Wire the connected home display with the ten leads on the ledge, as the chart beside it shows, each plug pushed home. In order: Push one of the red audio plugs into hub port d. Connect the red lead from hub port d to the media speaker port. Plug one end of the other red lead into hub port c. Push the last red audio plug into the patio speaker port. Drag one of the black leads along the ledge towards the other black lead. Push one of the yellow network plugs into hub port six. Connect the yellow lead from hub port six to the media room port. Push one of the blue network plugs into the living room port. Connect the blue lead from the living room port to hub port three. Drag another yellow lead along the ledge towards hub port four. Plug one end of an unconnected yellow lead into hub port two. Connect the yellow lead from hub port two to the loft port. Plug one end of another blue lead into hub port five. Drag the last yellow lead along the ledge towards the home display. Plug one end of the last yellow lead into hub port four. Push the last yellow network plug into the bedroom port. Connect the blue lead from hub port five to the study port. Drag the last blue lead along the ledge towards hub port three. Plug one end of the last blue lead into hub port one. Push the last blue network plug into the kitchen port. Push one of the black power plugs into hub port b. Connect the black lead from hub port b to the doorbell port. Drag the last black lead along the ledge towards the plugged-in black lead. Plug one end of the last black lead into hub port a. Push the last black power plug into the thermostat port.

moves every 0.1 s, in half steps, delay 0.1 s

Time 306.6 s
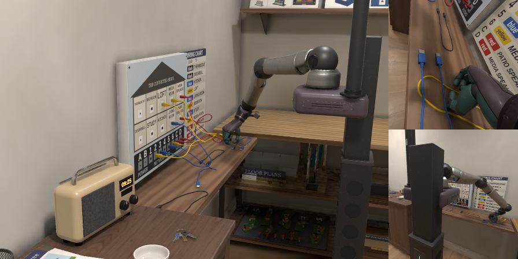C514 R550657813497600504416500446006t518532606i518562607m507544575r490540566l479539560e581552761

hold
hold
Rt500505500i500496501
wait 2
R504502499i501495500
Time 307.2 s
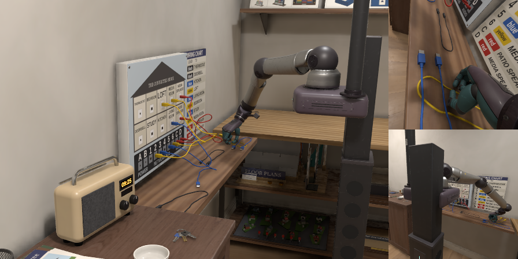C514 R550657813497600504416499446000t518536606i518559607m507544575r490540566l479539560e581552761

Rt500501500
Rt500496500i501496500
Ri500496500
Ri500496501
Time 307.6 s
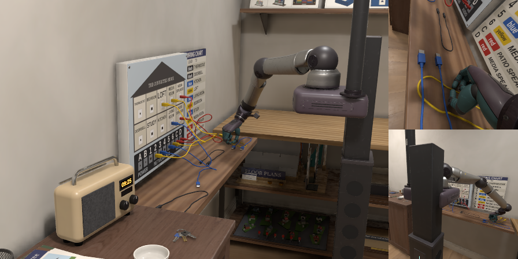C514 R550657813497600504416499446000t518534606i519554607m507544575r490540566l479539560e581552761

hold
Ri500497500
Ri500500501
Rt500503499i500498499m500500499r500500499l500500499
Rt501506498i501496498m500500497r500500497l500500497
Rt501508497i501494497
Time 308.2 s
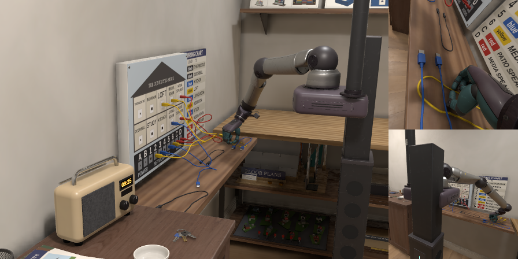C514 R550657813497600504416500446000t518534606i519550607m507544574r490540566l479539559e581552761

Rm500500497r500500497l501500497
Rt500507497i501494497m500500497r500500497l501500497
Rm500500497r500500497
Rm500500497r500500497l500500498
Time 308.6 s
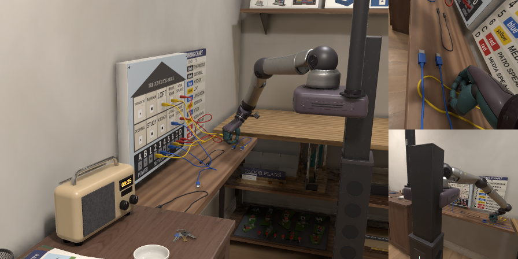C514 R550657813497600504416500446000t518536606i520549607m507544570r490540562l479539555e581552761

R503502497t500507497m500500497r500500497l500500498
Rm500500497l500500498
R499500499m500500497r500501498l500501498
R495500497501502499500m500500497
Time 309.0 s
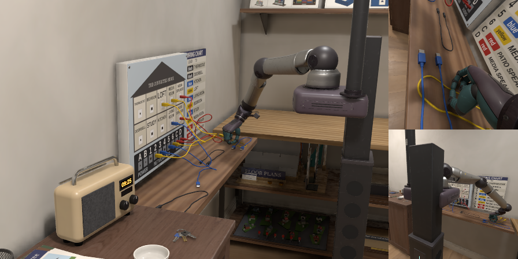C514 R550657814497600504416500446000t518536606i521549607m507544566r491540558l479539553e581552761

R489498499503506500500r499501499l500501499
R483496499501508501500m500501498r499501499l500501499
R479496500500510500500t500508496i500493496
R479496500500512500500r500501499l500501499
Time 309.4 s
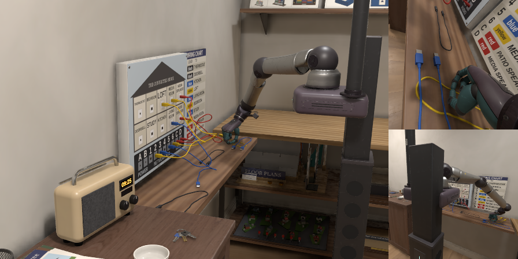C514 R548657814497600505414500449000t518536606i521549607m507545563r490541557l478541552e580551760

R477496502500512500500r500502499
R479496500501512501500
R476496500500512500500
R477496499500514500500
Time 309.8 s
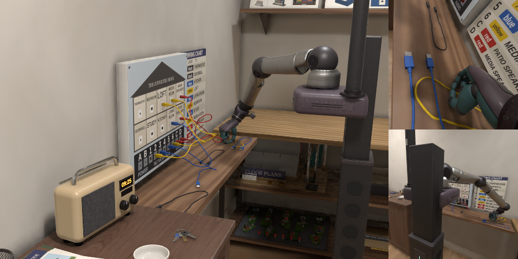C514 R544657814498600505411500455000t518536606i520549607m507545563r490543556l478542551e578550760

R479496500500514500500
R480496502501514501500
R480498502501512501500
R476498500501514501500
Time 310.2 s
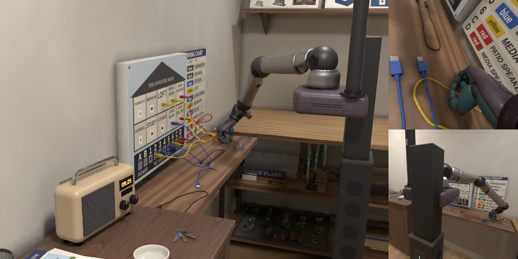C514 R540657815498600505408500462000t518536606i520549607m507545563r490543556l478542551e577550759

R466498501500520500500
R456496502500528500500
R459498502501526499500
R470498503501520499500
